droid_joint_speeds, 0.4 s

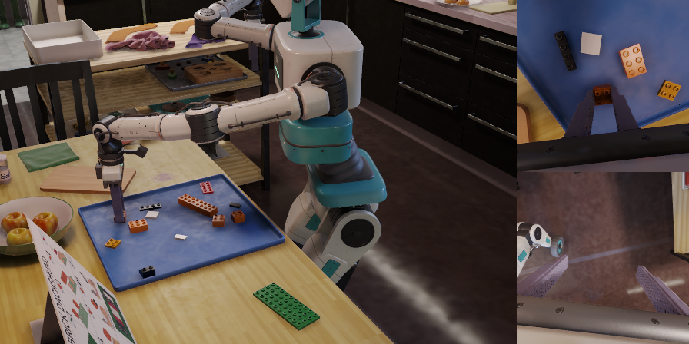R joints 96 18 77 108 -99 -99 -128, 170 -603 977, 0 0 -100, 0 -100 0, 128. L joints 82 12 -99 45 92 -78 36, 610 142 785, 0 0 -100, -5 100 0, 30. Torso joints 326. Base. Camera 336 1656 1682, -7 -88 -46, -100 9 -2

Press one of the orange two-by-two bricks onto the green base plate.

[0.00, 0.00, 0.00, 0.00, 0.00, 0.00, 0.00, 0.00, 0.06, 0.04, 0.02, 0.09, 0.00, -0.06, 0.04, 1.00, 0.000, 0.000, 0.000, 0.000]
